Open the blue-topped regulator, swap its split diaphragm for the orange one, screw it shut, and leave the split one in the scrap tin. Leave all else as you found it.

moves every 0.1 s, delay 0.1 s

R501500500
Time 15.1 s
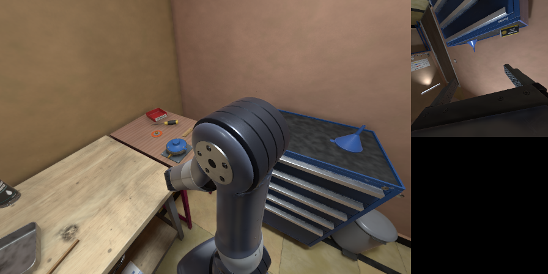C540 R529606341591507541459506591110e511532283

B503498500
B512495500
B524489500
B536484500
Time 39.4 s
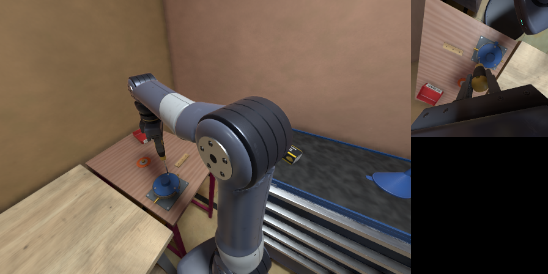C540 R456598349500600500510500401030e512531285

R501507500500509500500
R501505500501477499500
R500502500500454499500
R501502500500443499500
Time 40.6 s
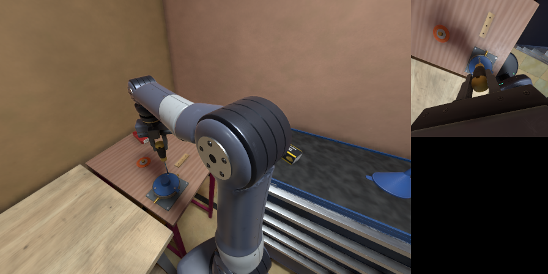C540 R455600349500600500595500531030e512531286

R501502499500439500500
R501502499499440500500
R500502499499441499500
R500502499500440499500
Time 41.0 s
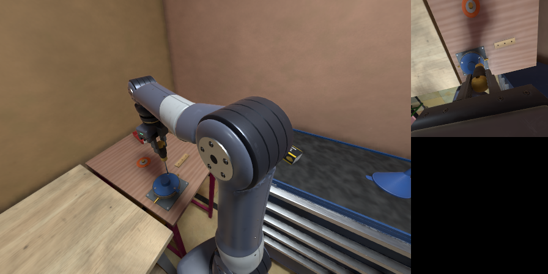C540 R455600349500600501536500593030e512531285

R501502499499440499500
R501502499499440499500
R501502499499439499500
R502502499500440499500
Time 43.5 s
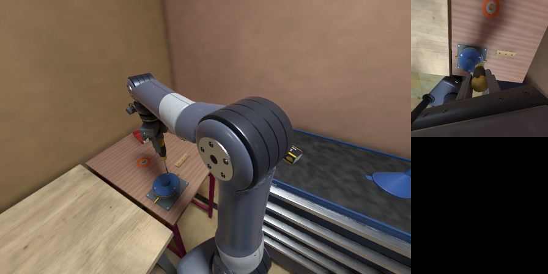C540 R455598349500600500518500598030e512531285

R501499500500559501500
R501499500500559501500
R501499501500559501500
R501499501500558501500
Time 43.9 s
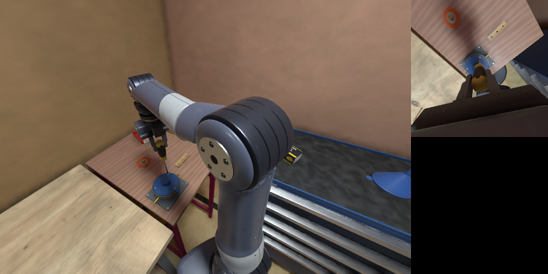C540 R455598349500600500588500548030e512531285

R501500500500558501500
R501500500500560501500
R502499500500558501500
R502499500500559501500
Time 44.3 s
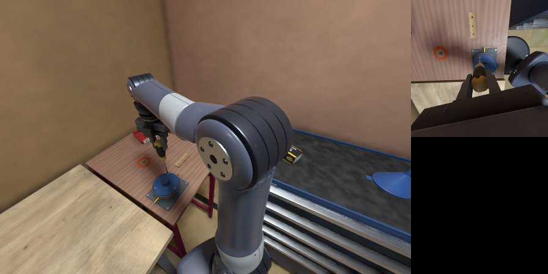C540 R455598349500600500593500463030e512531285

R502500499500559501500
R501500499500558501500
R501499499500559501500
R501500500500554501500
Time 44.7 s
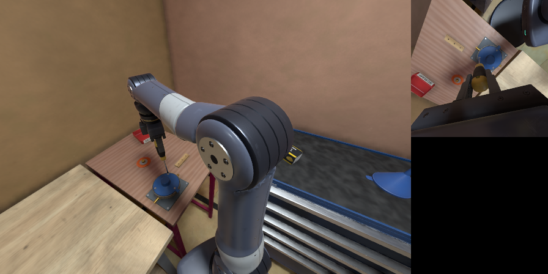C540 R456598349500600500531500405030e512531285

R501504500500534501500
R501507500500509500500
R501505500500478500500
R501502500500453499500
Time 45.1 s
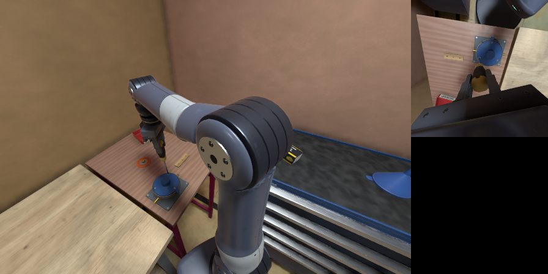C540 R456600349500600500496500400030e512531285

R500502500500443499500
R500502500500441499500
R500502500500440499500
R500502500500441499500
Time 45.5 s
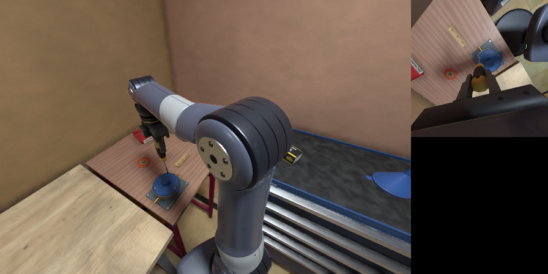C540 R455600349500600501572500430030e512531285

R500502500499441499500
R500502500499440499500
R500502499500440499500
R501502499500440500500
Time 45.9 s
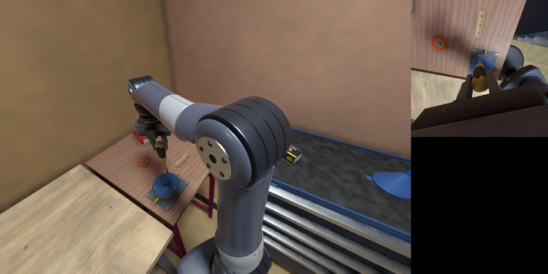C540 R455599349500600500600500509030e512531285

R501502499499439499500
R500502500499440499500
R500502499499441499500
R501502499500440499500
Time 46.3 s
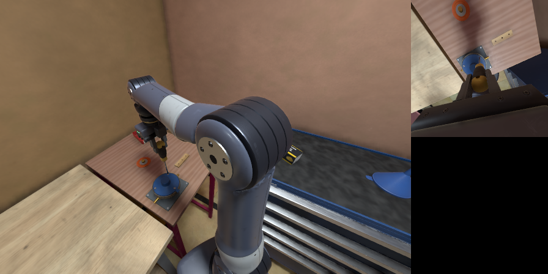C540 R455599349500600501556499583030e512531285

R501502499500439499500
R501502499499440499500
R501502499499442499500
R501502499500439499500
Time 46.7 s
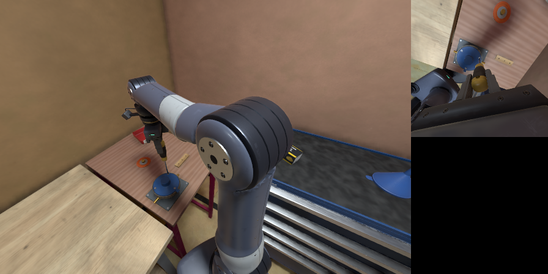C540 R455599349500600500472500596030e512531285

R501502499500439499500
R501502500499441499500
R501502500499440499500
R502502500500444499500
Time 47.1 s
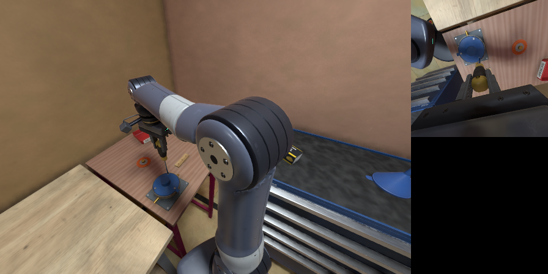C540 R455599349500600500408500539030e512531285

R501502499500464500500
hold
hold
R501502500
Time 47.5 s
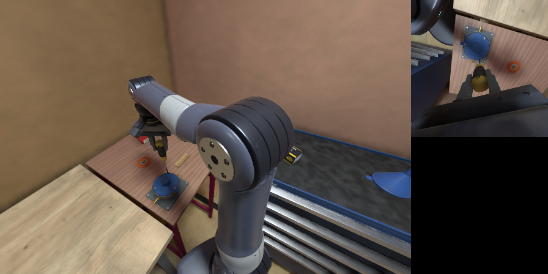C540 R455599349500600500400500498030e512531285

R501501500
R501498500
R501494499500503500500
R501494499500524500500
R500497500500546500500
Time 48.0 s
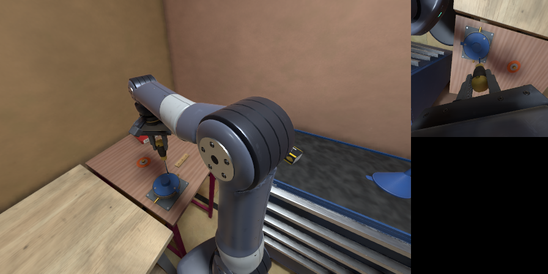C540 R456598349500600500400500499030e512531285

R500499500500556501500
R500499500500558501500
R501499500500559501500
R501500500500559501500
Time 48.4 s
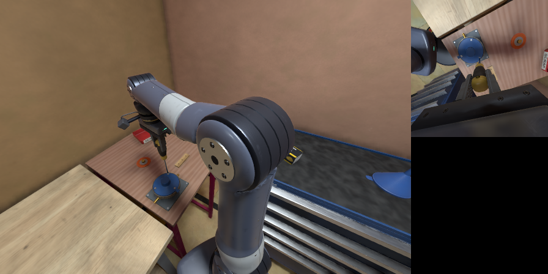C540 R455598349500600500428500569030e512531285

R501500500500559501500
R500499500500560501500
R500499500500560501500
R501500500500558501500
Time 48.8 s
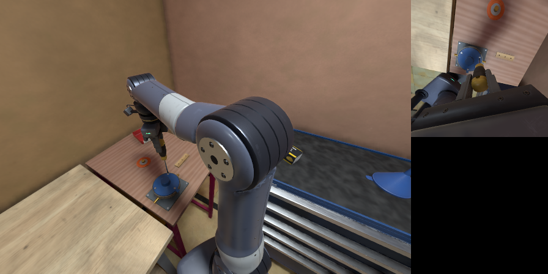C540 R455598349500600500508500600030e512531285

R501500500499558501500
R501499501500559501500
R501499501500558501500
R501500500500560501500
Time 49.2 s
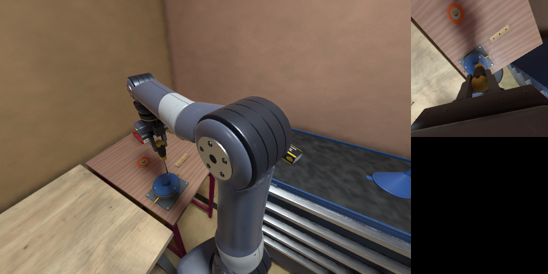C540 R455598349500600500581500558030e512531285

R502500500500559501500
R502499500500559501500
R502499500500559501500
R501499500500558501500
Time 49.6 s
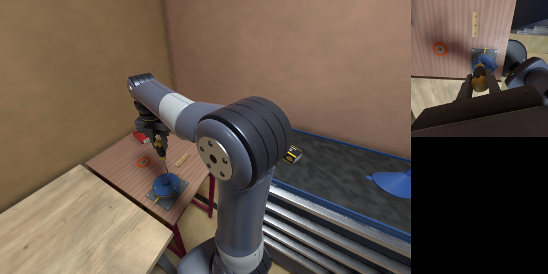C540 R455598349500600500596500473030e512531285

R501500499500559501500
R501500499500559501500
R501499499500558501500
R501500500500555501500
